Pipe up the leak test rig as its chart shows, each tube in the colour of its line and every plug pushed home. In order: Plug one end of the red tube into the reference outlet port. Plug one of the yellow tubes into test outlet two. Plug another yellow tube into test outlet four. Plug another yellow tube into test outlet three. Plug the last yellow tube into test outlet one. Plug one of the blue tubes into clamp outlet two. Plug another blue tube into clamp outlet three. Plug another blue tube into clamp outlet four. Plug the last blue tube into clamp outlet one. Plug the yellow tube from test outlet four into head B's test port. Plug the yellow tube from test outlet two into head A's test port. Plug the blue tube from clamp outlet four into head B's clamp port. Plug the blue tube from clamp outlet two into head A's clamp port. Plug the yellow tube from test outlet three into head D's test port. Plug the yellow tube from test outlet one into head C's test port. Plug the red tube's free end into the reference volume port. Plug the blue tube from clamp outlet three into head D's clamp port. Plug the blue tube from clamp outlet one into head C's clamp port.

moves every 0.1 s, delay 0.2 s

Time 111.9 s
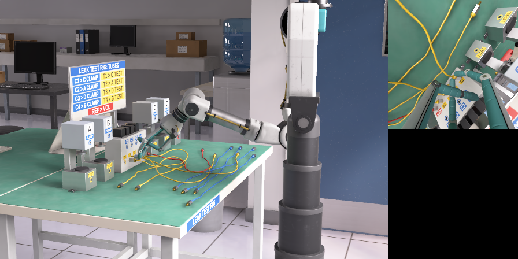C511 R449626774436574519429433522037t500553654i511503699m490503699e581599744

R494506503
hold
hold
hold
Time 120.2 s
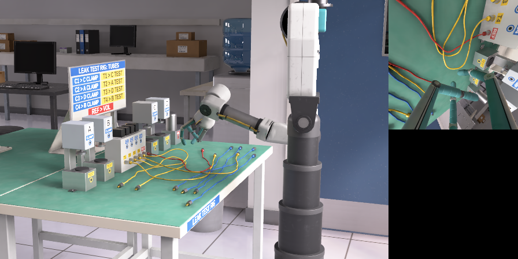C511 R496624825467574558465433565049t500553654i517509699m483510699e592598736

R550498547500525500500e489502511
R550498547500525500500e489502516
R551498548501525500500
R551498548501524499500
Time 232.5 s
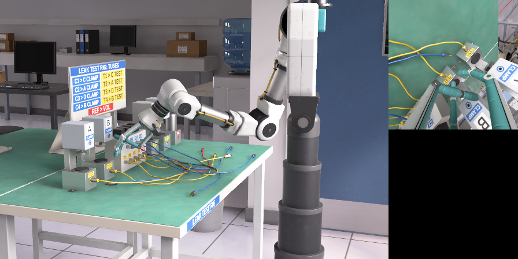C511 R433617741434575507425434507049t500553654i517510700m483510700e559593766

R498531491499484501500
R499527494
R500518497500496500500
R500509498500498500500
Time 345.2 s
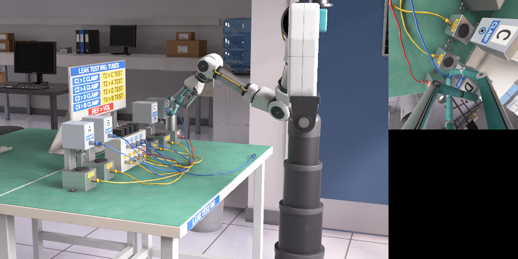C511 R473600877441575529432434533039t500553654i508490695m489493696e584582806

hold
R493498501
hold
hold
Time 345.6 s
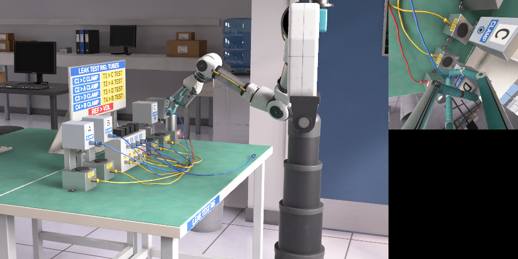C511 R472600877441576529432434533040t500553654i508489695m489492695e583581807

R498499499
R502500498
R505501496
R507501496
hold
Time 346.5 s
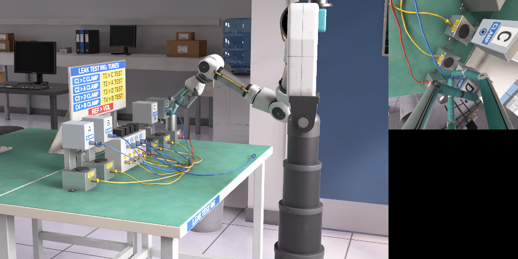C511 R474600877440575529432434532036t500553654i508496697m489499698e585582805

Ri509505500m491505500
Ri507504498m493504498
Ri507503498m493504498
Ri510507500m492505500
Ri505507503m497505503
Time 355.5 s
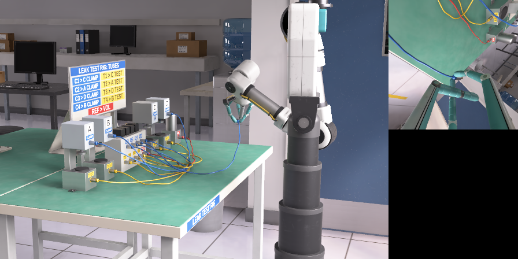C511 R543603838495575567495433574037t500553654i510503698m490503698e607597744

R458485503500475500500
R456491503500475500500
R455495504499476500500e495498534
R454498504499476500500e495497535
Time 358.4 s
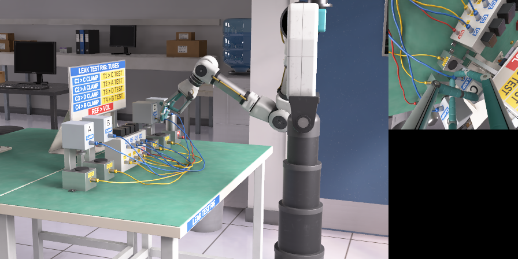C511 R467601845440577523428436527037t500553654i510503698m490503698e582590792

R497498501
hold
hold
R499498499
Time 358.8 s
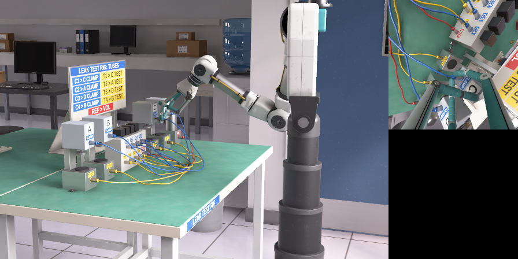C511 R466601846440577523428436527036t500553654i510501697m490501698e581589793

hold
hold
Ri485500498m515500498
Ri483504498m517503498
Ri482505498m519505497
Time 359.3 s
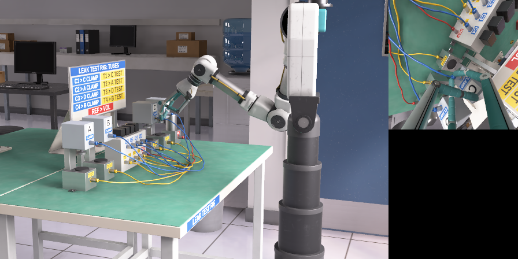C511 R466601846440577523428436527036t500553654i510500697m490501697e581589793

Ri479503495m522503494
Ri477502492m523502492
Ri476502492m523502492
hold
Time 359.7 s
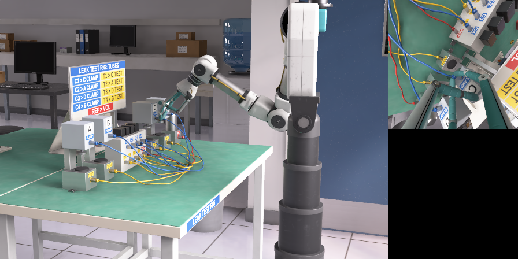C511 R466601846440577523428436527036t500553654i510503700m491503700e581589793

hold
hold
R499498499
R498497499
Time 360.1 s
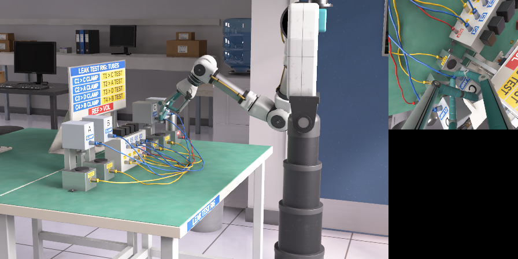C511 R466601846440577523428436527036t500553654i509503700m491504700e581589793

R496497499
R494497500
R492497501
R490497502
R489497502
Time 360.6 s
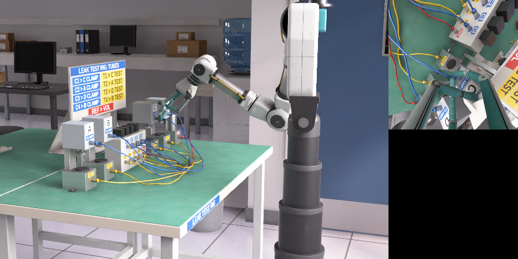C511 R465601846440577523428436527035t500553654i509502700m491503700e580589793

R488497503
R488497503i485501495m516500495
R490498502i480503493m522501492
R492498502i477502492m523502492
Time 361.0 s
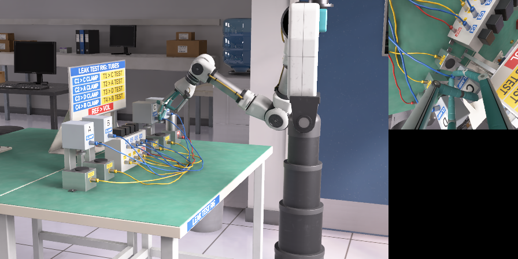C511 R463600846440577523428436527035t500553654i509499699m491500699e578588794

Ri477502492m523502492
hold
Ri477502492m522503493
hold
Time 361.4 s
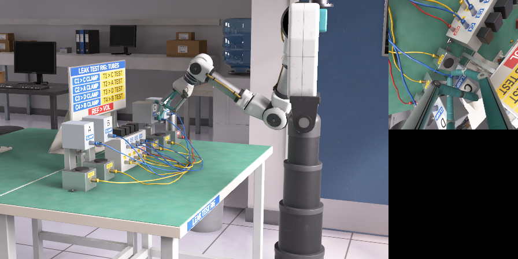C511 R462600847441577523428436527037t500553654i509494697m491495697e577588795

R496499500
R497499499
R500500498
R503501497
R505502497
R506501497
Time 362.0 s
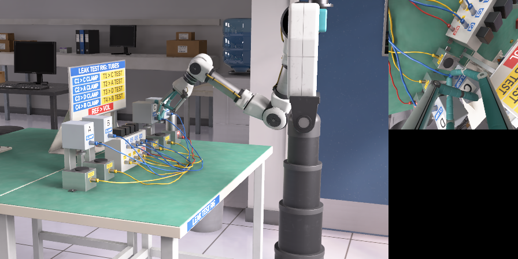C511 R462600847440577523428436527037t500553654i509493696m490494696e577588795

hold
hold
hold
R501499498
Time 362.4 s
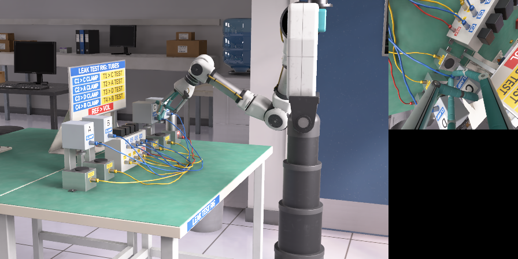C511 R463601846440576523428436527035t500553654i509499698m491499698e579588794

hold
hold
hold
R501499498
R502499497
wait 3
Ri510505500m491505500
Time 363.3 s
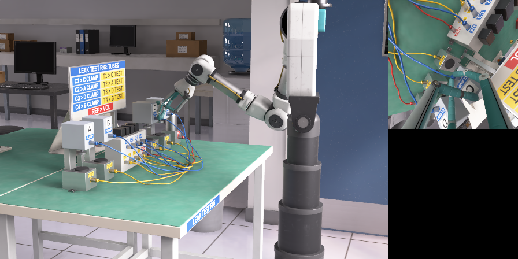C511 R463601846440576523429436527035t500553654i508500698m490501698e579589793

Ri507504498m493504498
Ri507503498m493504498
Ri508505500m492505500
Ri504505502m497504502
Ri501504503m500504503
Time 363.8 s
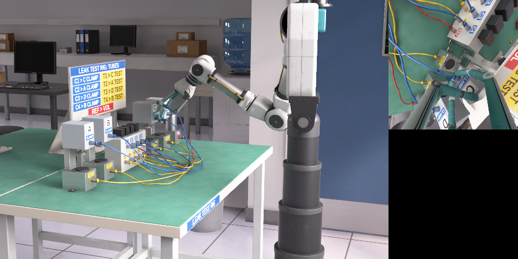C511 R463601846440577523428436527044t500553654i515504696m483505696e579589793

Rm503502502
Ri498501501
hold
hold
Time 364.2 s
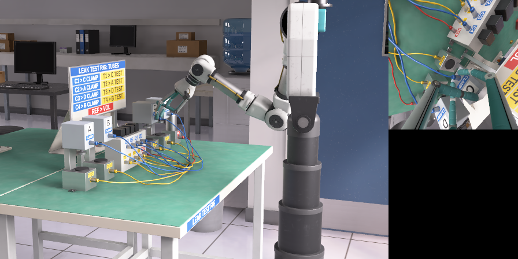C511 R463601846440577523428436527050t500553654i518509699m481510699e579589793

hold
R508489496
R516480493
R528468489
R536461486
R540460484
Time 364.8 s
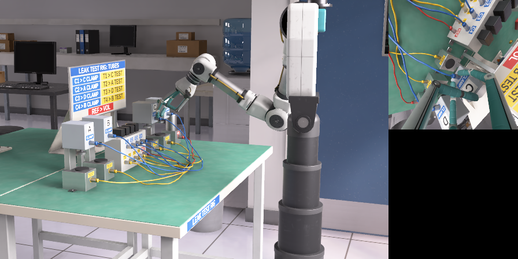C511 R465599845440577523428436527049t500553654i517510699m482510699e580589794

R539464484
R528475488
R516486493
hold
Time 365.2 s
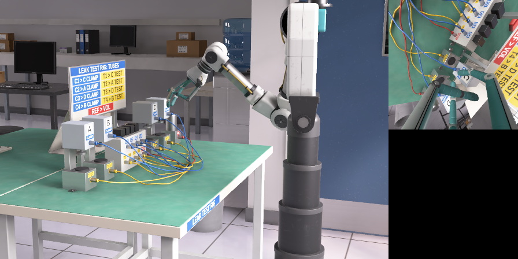C511 R477587841440576524429435527049t500553654i517510699m482510699e586589794

hold
hold
R516494510500501499500t500473526i495497500m505497500
R532489521499503497500t500434543i500500501m500500501
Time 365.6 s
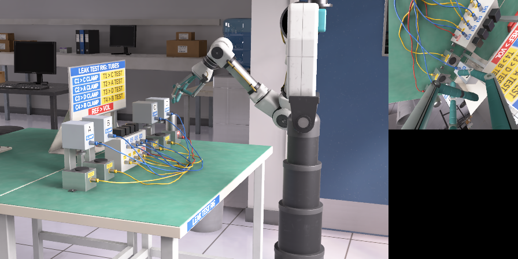C511 R481583839440576523429436527049t500553654i517510699m482510699e587589795

R546484531498505496500t500435535i506503500m495504500
R553482536497506495500t500447518i513507500m488507500
R555481538497507494500t500468505i515509500m485509500e529481529
R556481538497507493500t500476502i515509500m485509500e545470539
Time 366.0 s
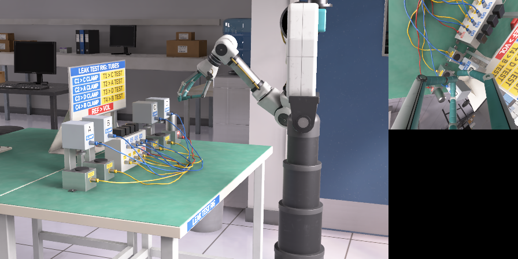C511 R489581845442578524428438530017t500495695i517510700m483510700e590587797

R557480538497508493500t500481500i515509500m485509500e557460544
R556480538497508494500t500483500i515509500m485509500e561455540
R552481535497507495500t500483500i516509500m484509500e556455533
R546483531498505495500t500483500i516509500m484509500e550458525
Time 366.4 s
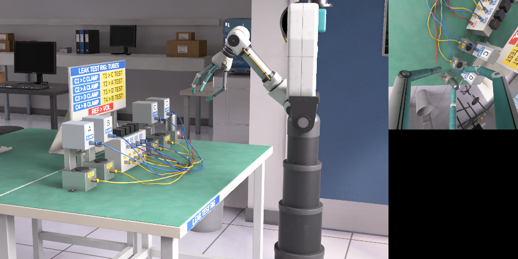C511 R508576858450583526426444538070t500458699i536521700m464521700e603579808

R537486525498504496500t500483500i515509500m485509500e539466517
R529488519t500488500i511506500m489506500e526477510
R518492511
R509495505500501499500
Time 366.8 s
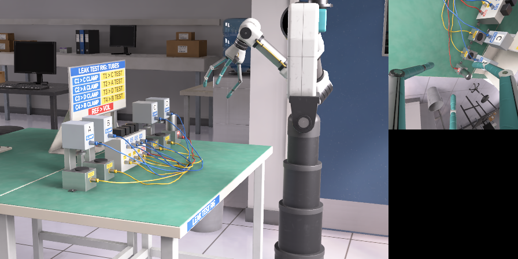C511 R524571870456586526426449544117t500435699i556532700m444533700e620565817

hold
hold
hold
hold
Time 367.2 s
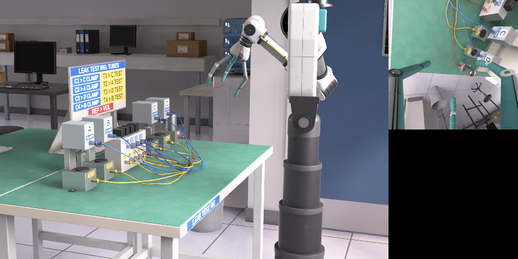C511 R528570873458587526426450546129t500429699i562535700m438536700e623562819

hold
hold
R499499499
hold
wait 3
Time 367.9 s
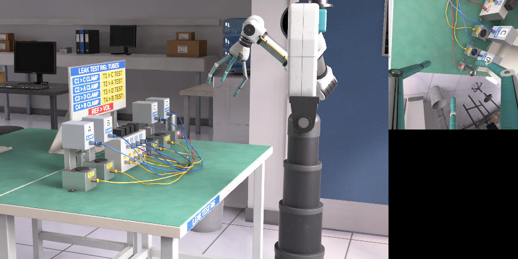C511 R528570873458587526426451546129t500429699i562535700m438536700e623562819

hold
hold
hold
hold
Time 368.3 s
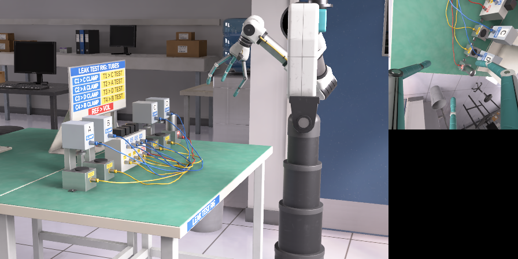C511 R528570873458587526426451546129t500429699i562535700m438536700e623562819

hold
hold
hold
hold
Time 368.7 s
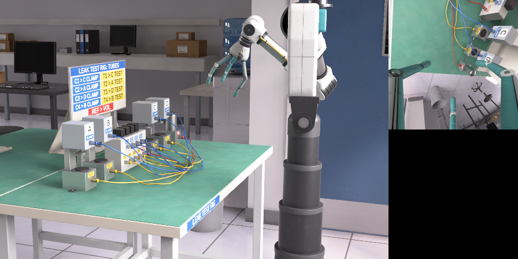C511 R528570873458587526426451546129t500429699i562535700m438536700e623562819

done
